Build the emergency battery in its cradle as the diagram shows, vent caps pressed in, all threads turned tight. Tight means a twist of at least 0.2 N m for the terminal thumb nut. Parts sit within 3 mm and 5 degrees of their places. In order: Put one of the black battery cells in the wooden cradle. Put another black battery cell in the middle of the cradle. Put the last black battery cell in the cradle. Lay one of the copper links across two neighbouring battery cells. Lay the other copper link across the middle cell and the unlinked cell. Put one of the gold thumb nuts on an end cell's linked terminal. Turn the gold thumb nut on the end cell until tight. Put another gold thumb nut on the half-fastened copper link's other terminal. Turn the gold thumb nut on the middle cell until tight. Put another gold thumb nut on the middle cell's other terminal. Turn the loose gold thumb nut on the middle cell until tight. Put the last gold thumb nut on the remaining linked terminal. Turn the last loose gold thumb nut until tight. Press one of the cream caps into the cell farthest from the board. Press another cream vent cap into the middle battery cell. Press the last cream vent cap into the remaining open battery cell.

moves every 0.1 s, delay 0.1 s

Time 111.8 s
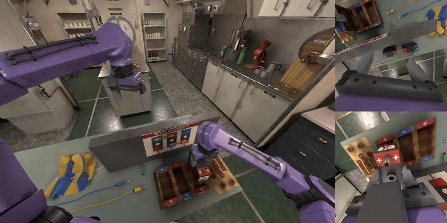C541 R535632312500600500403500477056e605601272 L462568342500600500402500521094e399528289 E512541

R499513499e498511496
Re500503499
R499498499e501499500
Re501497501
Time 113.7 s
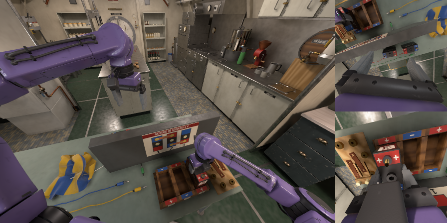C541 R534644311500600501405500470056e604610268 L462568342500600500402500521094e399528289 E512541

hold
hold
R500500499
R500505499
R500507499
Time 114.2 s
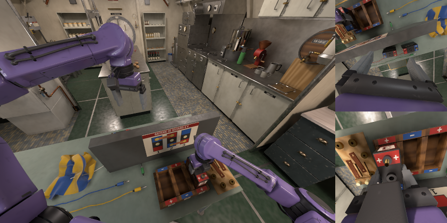C541 R534645311499600501405500470056e604611267 L462568342500600500402500521094e399528289 E512541

R499505499
R499501499
R499503499500500500510
hold
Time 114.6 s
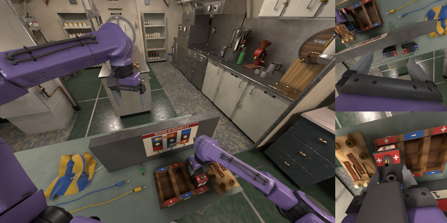C541 R534648311500600501405500470057e603612266 L462568342500600500402500521094e399528289 E512541

R500501498
R501501499
R501498500 L500502502500501500488
R501484500 L500511509500509500500
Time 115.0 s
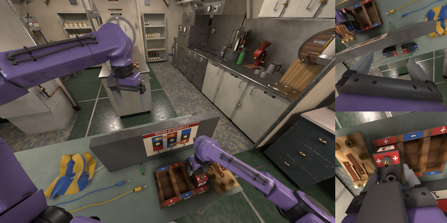C541 R534648311499600501405500470066e604613267 L462568342500600500402500521094e399529289 E512541

R502466499500501500500e506477512 L499521518500518500500
R509449497500503500500e514464512 L499534527500528500500
R520443494499506500500e520457506 L498542533500533500500
R535448490499510500500 L498547535500536500500
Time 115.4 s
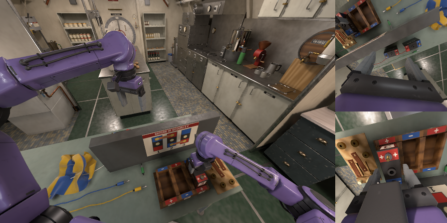C541 R536636311499600502404500472066e608602270 L462575349500600500409500542082e399535296 E512541

R548457485499513500500 L499549535500536500500
R559470481499516500500 L499550533501536500500
R564479478499518500500 L500551532501534500500e505534522
R567488478499519500500 L499553530501532500500e505534520
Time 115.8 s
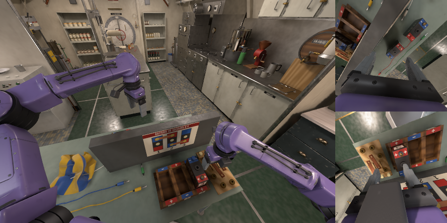C541 R553622306499600501401499487066e621590257 L461593361500600499436500577082e401546304 E512541

R567493478499519500500 L499555528501529500500e506535519
R567499478499519499500e524472429 L499557525501526500500
R568502478499519499500e517469427 L499557522501523500500
R568504478499519499500 L499557517501518499500
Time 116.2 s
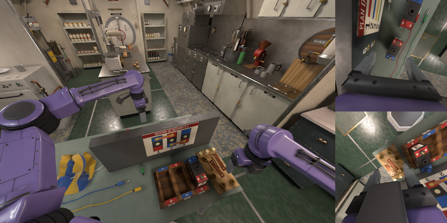C541 R575619298499600501400499510066e631581233 L461612370500600499466500594082e403557310 E512541

R568505478499519500500 L499555512501513499500
R566508478499519500500 L499548507501508500500
R566509479500519500500 L500537503
R566510479500519499500 L501521502
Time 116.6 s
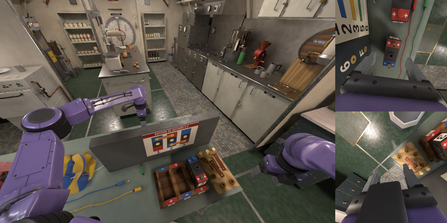C541 R596621292499600500405499530066e631574215 L460629374500600500480500598082e405564313 E512541

R567511479500519499500
R566511478499518499500 L500502500
R564511479499518500500
R554509482500515499500
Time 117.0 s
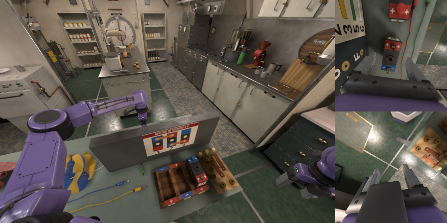C541 R622626283499600500415499553066e627566199 L461634375500600500481500598082e405566313 E512541

R541507487500512499500
R524504492
hold
hold
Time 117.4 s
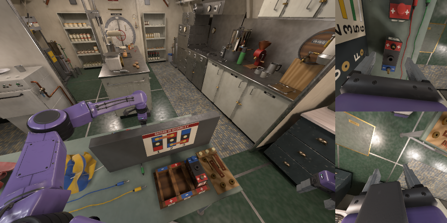C541 R635628279500600500423500564066e625566196 L461634375500600500481500598082e405566313 E512541

R499500500500500500500
hold
L501501500
L506510502
L512520504
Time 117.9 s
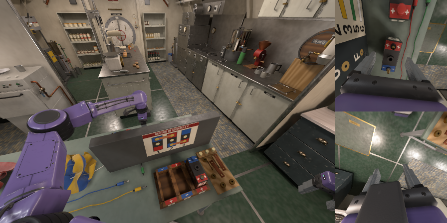C541 R636628279500600500423500564066e626566196 L461635375500600500481500598082e406566314 E512541

L514528504499500499500e513516508
L513531504
L507530502
L503527501
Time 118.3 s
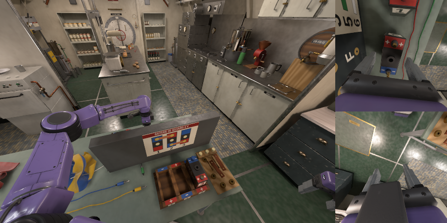C541 R636628279500600500423500564066e625566196 L465645376500600499481501598082e410571316 E512541

L500518500
L500509500
hold
hold
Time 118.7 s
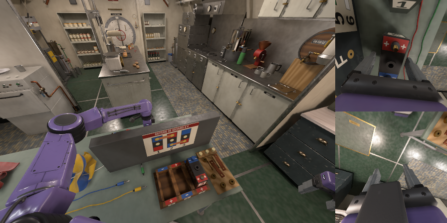C541 R636628279500600500423500564066e626566196 L466650376501600499481501598082e411573317 E512541

hold
L500500500500500500460
L500500500500500500460
L500500500500500500460
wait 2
L500500500500500500462
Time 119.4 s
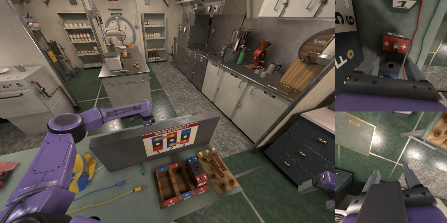C541 R636628279500600500423500564066e626566196 L466650376501600499481501598056e411573317 E512541

hold
hold
L500491500500501500500
L500475500500504500500
L500455500500508500500e495483497
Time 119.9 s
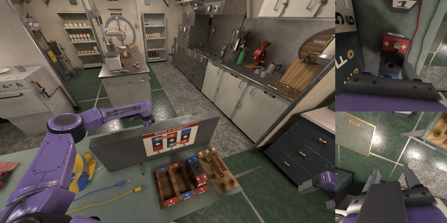C541 R636628278500600500423500564066e626565195 L465649375500600499482501598056e411572316 E512541

L501435500501513500500e493478495
L501421499502516500500
L501417499502517499500
L501418500501517499500
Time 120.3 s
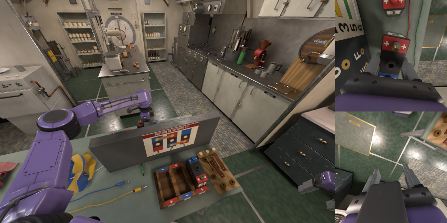C541 R636628279500600500423500564066e626566195 L465631376499600499497501600056e409567315 E512541

L501423500501517499500e503474496
L501424501501518499500
L501423500502518499500
L502422498502518499500
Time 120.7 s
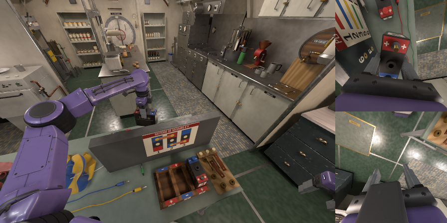C541 R636628278500600500423500564066e626565195 L465603376500600498520502598056e411555313 E512541

L505422494502517499500
L510428486502517499500e511475495
L518436476502517499500e508477493
L526450463502518500500e504480492
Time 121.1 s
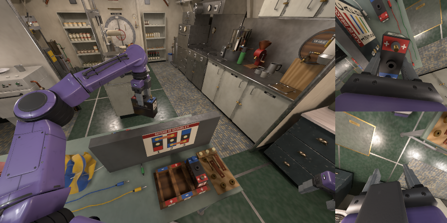C541 R636628278500600500423500564066e626565195 L468581373500600499539501592056e414546311 E512541

L534466453501518500500e501483491
L539480445501518499500e498486492
L541489442500518499500
L541494441500517499500
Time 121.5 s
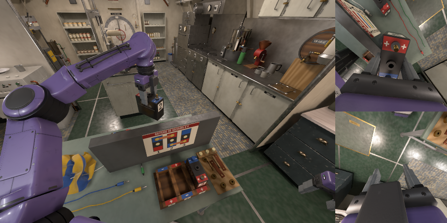C541 R636628279500600500423500564066e626565195 L480574356500600500558500582056e414542309 E512541

L540497441500517500500
L540497442501517500500
L540497442501518500500e514494501
L541497441500518499500e518495503
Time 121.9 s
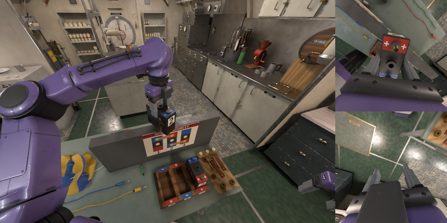C541 R636628279500600500423500564066e626565195 L494575337500600500573500568056e417539308 E512541

L541498441500518499500e522495503
Re500497500 L539502443500518499500e525494503
L538510445500518500500e527497505
L533523451500517500500
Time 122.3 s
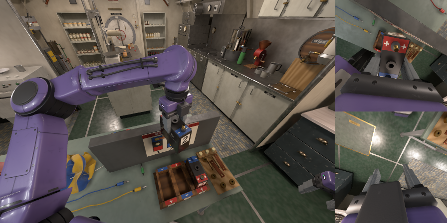C541 R636628279500600500423500564066e625565195 L507578318501600500586500551056e425538310 E512541

L527537460500517500500
L518550472500516500500
L509558484500513500500e511535517
L502562493500509500500
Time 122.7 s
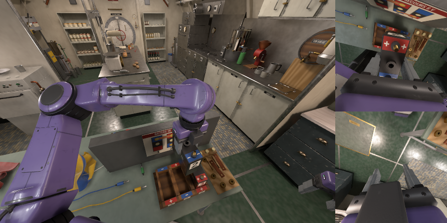C541 R635628279500600500423500564066e625565196 L515595307501600500594499533056e431546316 E512541

L499562497
L499562499e503539511
L499562498499500501500
L500558498
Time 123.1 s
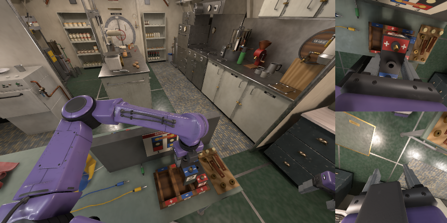C541 R636628279500600500423500564066e625565195 L516619306501600500596499530056e432561320 E512541

L499551498
L499537499e502525503
L499521499e503517501
Re500500500 L499507499e501509501
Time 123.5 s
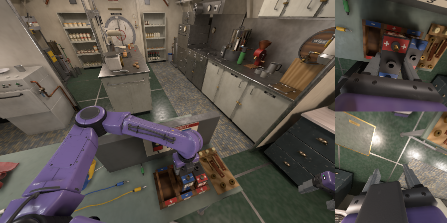C541 R636628279500600500423500564066e625565195 L515635306500600499595500530056e433571321 E512541

L500500499e501501500
Le500498500
R500500499
hold
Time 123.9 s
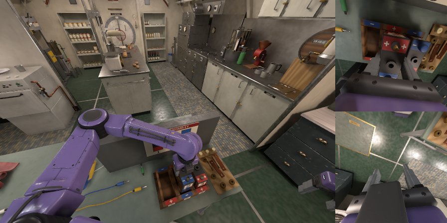C541 R636628279500600500423500564066e625565195 L515637306500600499595500530056e433572321 E512541

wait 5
L499494498
hold
hold
hold
L499499498
L498502497501500500500
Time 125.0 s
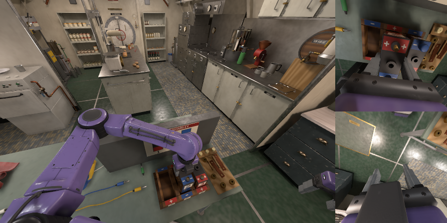C541 R636628279500600500423500564066e625565196 L515636306500600499595500530056e433572321 E512541

L497505497
L498505498
L499505499
L500505499
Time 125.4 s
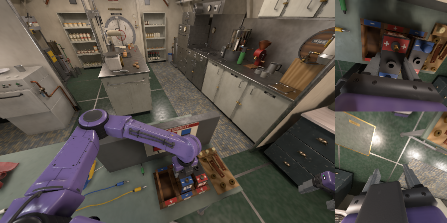C541 R636628279500600500423500564066e625565196 L515640305500600500595500530056e433573321 E512541

L500506499
L499505499
L499502499
hold
